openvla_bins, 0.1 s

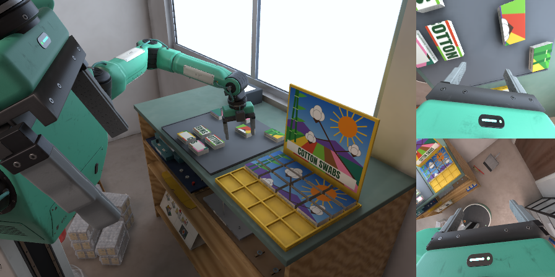R -88 19 274, 41 70 58, 16 57 -81, 110. L 123 -18 1203, 12 85 52, 98 -18 6, 90. Base. Camera 673, -5 -86 -51

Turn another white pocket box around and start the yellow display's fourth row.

128 128 128 128 128 128 255 123 119 144 126 100 112 210 128 128 128
